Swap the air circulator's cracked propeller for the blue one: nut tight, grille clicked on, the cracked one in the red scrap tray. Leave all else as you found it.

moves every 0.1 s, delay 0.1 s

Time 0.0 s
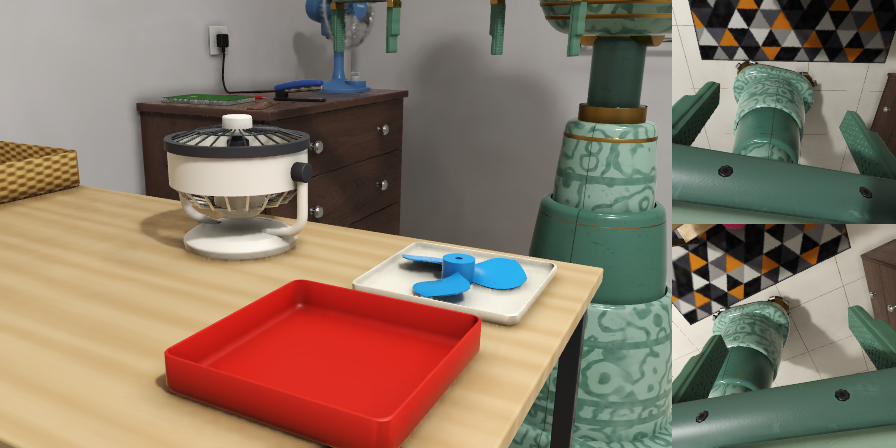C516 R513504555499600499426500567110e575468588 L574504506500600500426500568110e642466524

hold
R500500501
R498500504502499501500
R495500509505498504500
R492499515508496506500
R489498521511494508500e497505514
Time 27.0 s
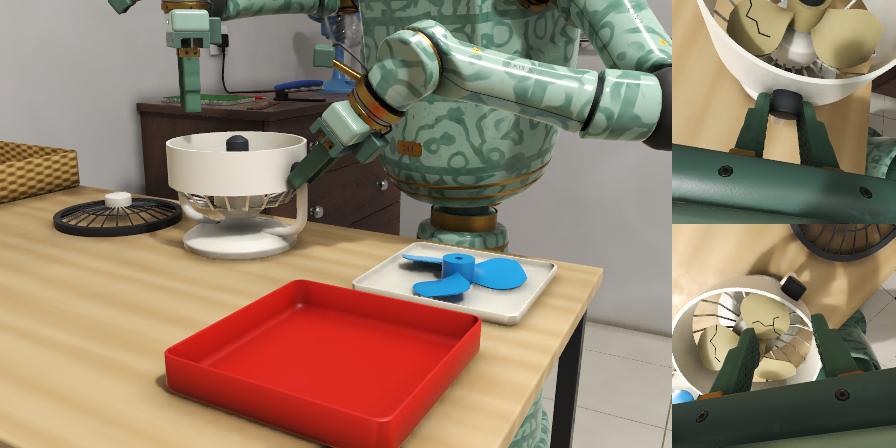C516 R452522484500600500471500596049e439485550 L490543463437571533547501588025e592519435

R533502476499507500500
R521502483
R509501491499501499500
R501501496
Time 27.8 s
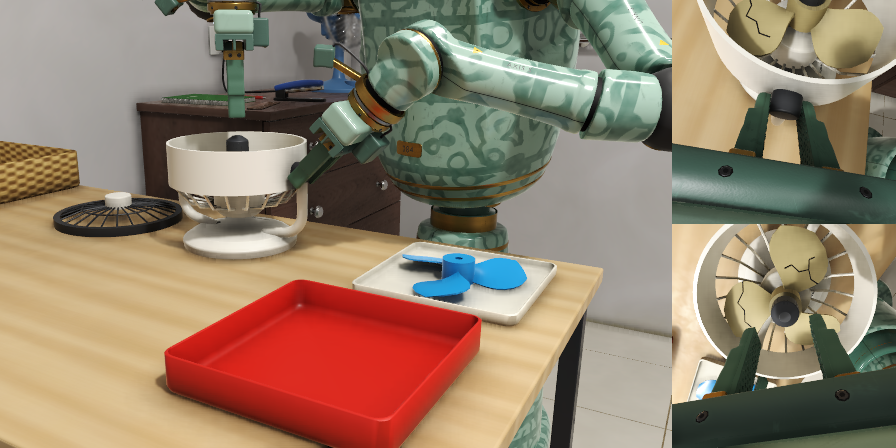C516 R468523475500600500484500599046e446482541 L490543463437571533547501588025e592519435

hold
R498514498
R497526499500501500500
R498529498
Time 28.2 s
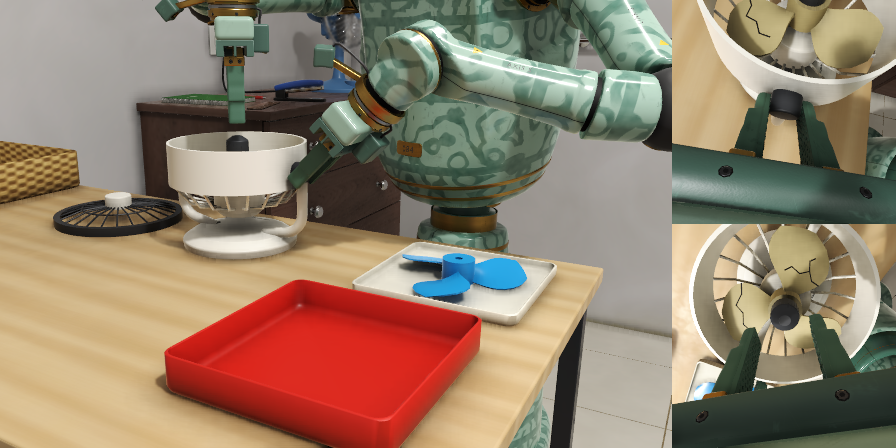C516 R467526475500600500484500599046e446484541 L490543463437571533547501588025e592519435

R498523497e498512506
R499515497e498507505
R499509497
hold
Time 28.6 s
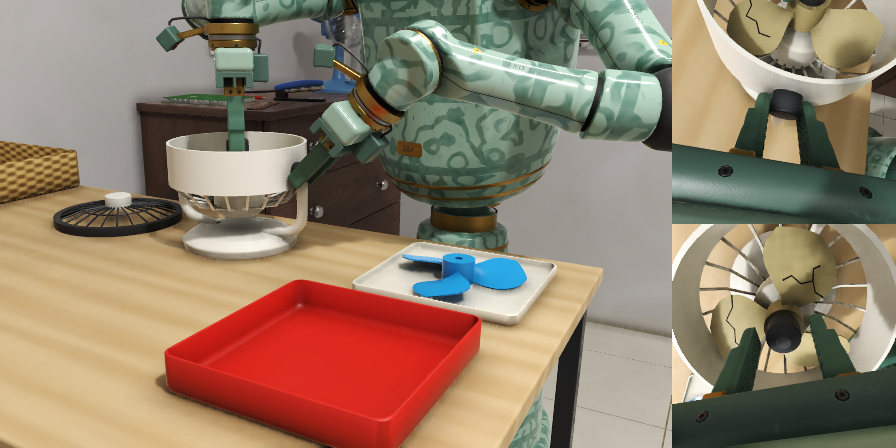C516 R467534475500600500484500599046e446491542 L490543463437571533547501588025e592519435

hold
R499501497500500500473
hold
hold
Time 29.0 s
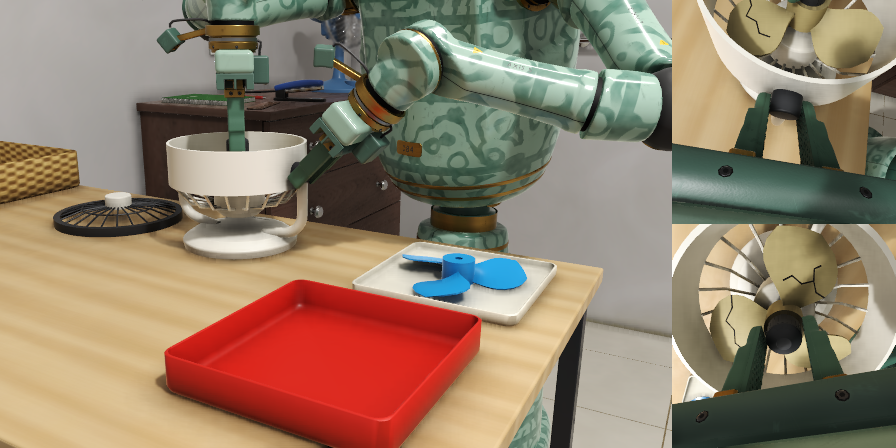C516 R467535475500600500484500599029e447491542 L490543463437571533547501588025e592519435

hold
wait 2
R498501497500475499500
R498501497500450499500
R498501497499439500500e501511504
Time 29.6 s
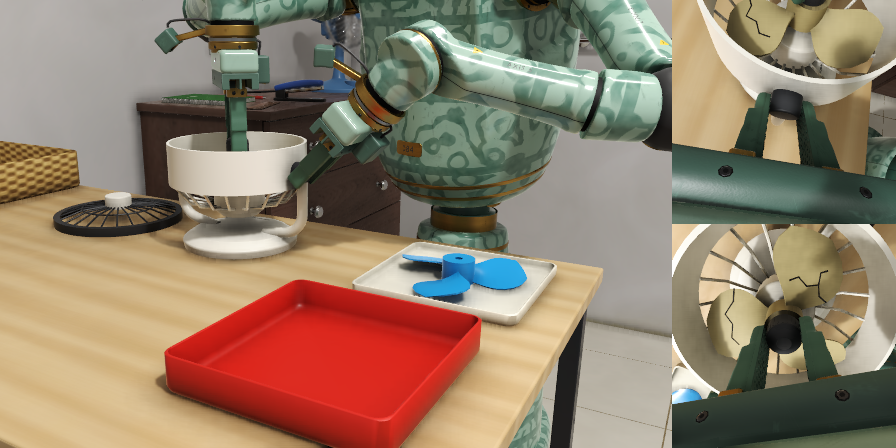C516 R467534475500600500462500592029e447492542 L490543463437571533547501588025e592519435

R498501498499438500500
R498501498500438500500e502511503
R498501497500438499500
R498501497500438499500
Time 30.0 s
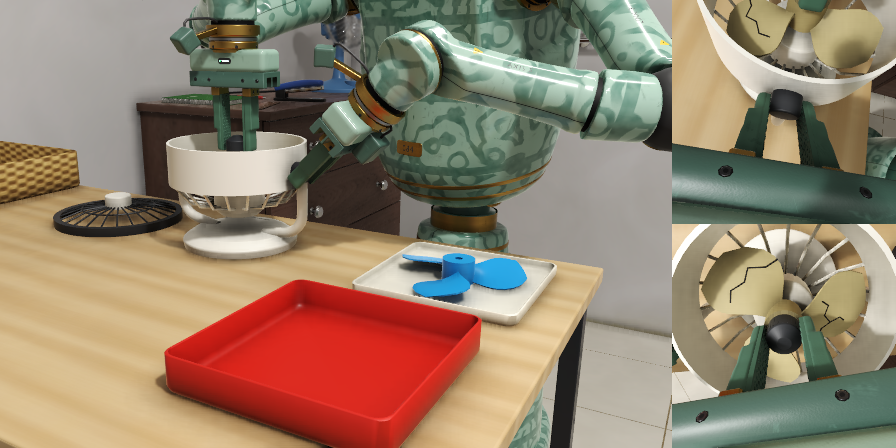C516 R467534475500600500404500528029e450498541 L490543463437570533547501588025e592519435

R498501497500439499500
R498502498500439500500e495497504
R497502498500438499500e491491505
R497502498500439499500e491491505
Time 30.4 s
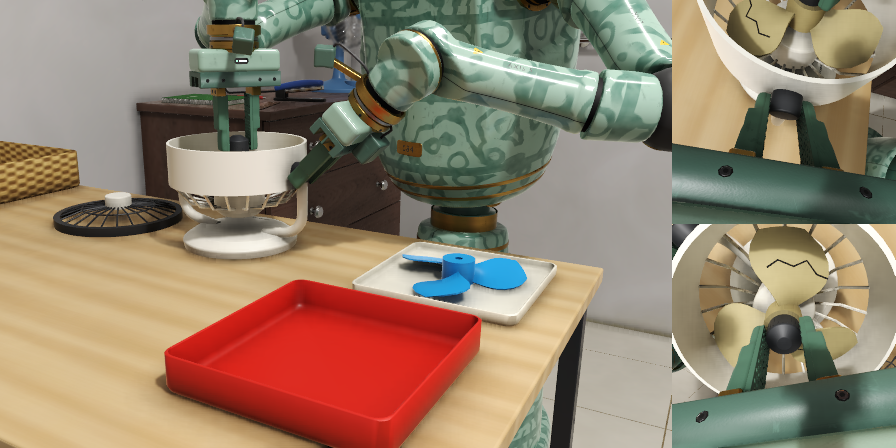C516 R467534475500600500419499442029e452502541 L490543463437570533547501588025e592519435

R497502497500439500500
R497502497500439500500e493494504
R497502497500438500500e491492504
R497502497500439500500e491492504
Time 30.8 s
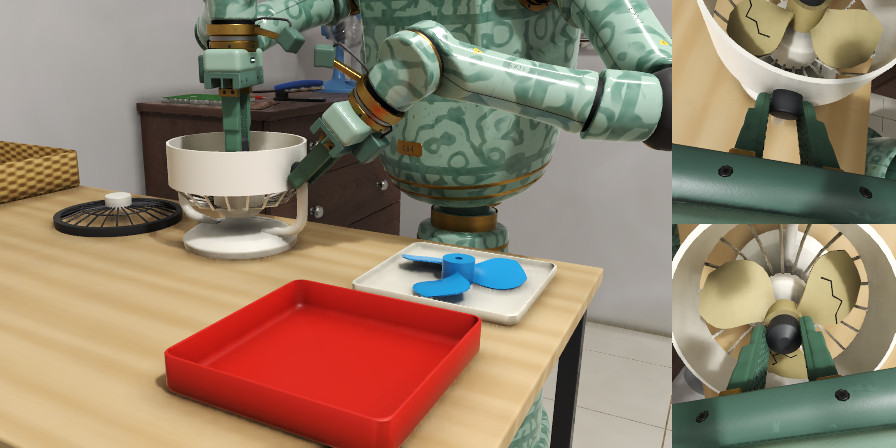C516 R468534475500600500494500400029e452502541 L490543463437570533547500588025e592519435

R497502497500439500500e494494504
R497502497500438500500e494494504
R497502497500438500500e493494504
R497502497500438500500e492493504
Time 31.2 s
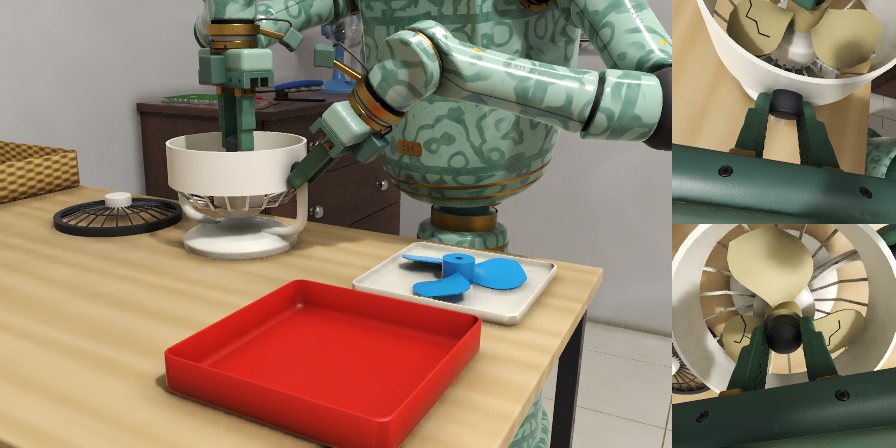C516 R467534475500600500575500434029e452502541 L490543463437570533547500588025e592519435

R497502496500439500500e494494504
R497502496499439500500e494494504
R497502496499439500500e494494504
R498502496499439500500e495497503
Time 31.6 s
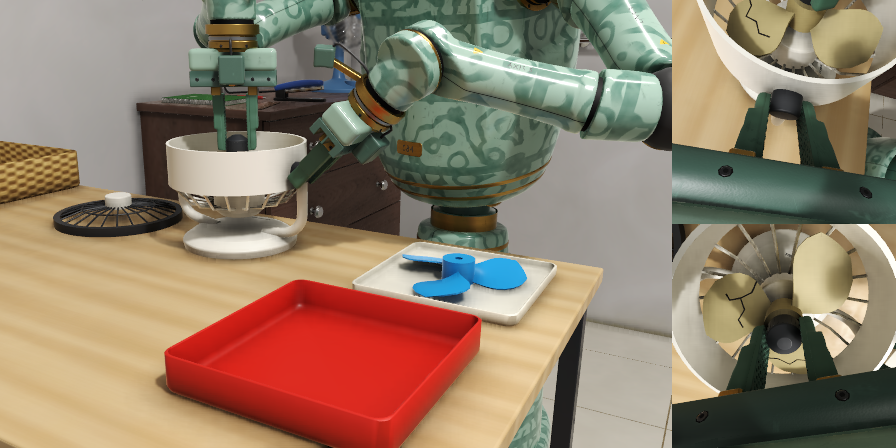C516 R467534475500600500599500517029e452502541 L490543463437570533547500588025e592519435

R498502496499442500500e499503502
R498502496499463500500
R498502496500486500500
hold
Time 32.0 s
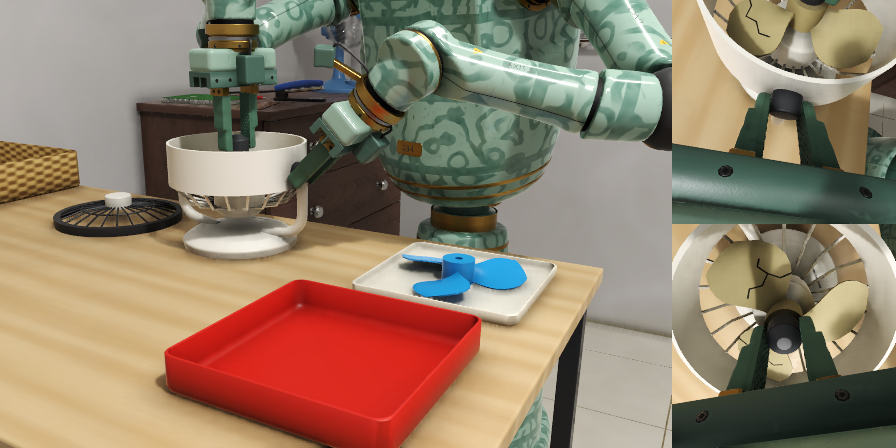C516 R467534475500600500568500574029e453504541 L490543463437570533547500588025e592519435

hold
R498502496500502500510
R498502496500508500500
R498502496500528500500
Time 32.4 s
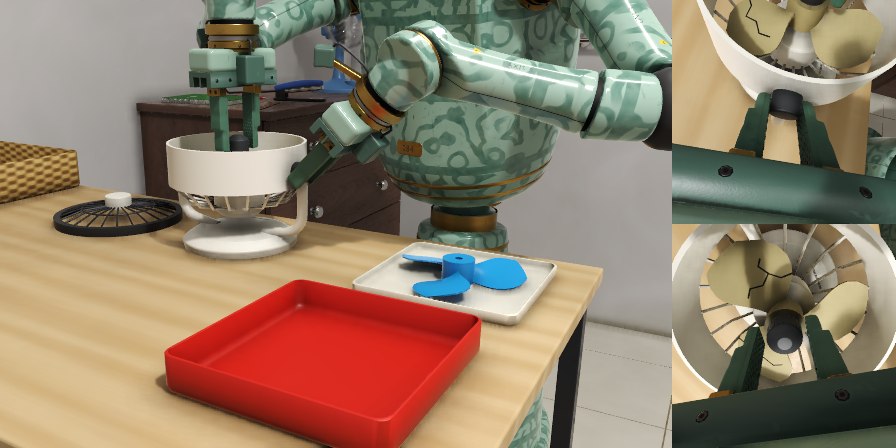C516 R467534475500600500569500572039e454504540 L490543463437570533547501588025e592519435

R498501497500549500500
R498501497500559500500
R499501497500561500500e486481506
R499502497500561500500
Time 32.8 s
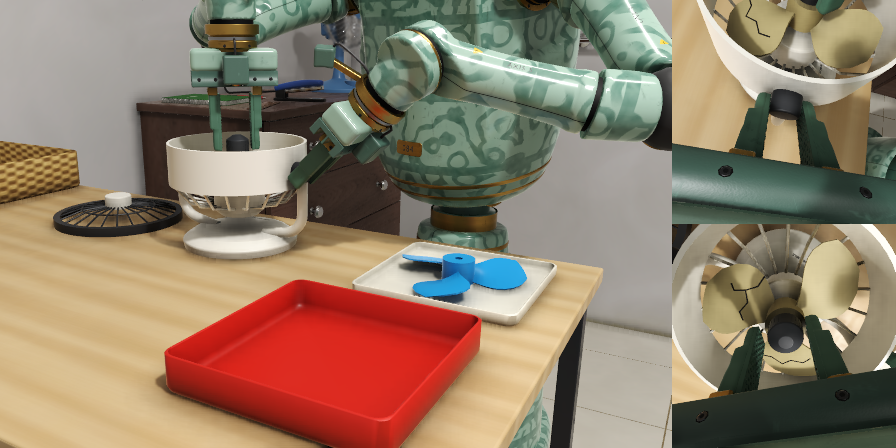C516 R467534475500600500599500511039e450499541 L490543463437570533547501588025e592519435

R499502497500561500500
R499501497500561500500
R499501497500561500500
R498501497500562500500
